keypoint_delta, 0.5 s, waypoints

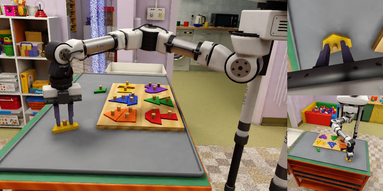R -244 354 703, 0 100 0, 92 0 39, 28. Base. Camera 388, 1 34 94, 100 -4 0

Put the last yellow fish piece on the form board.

R501500499524500513472500491 B500500500
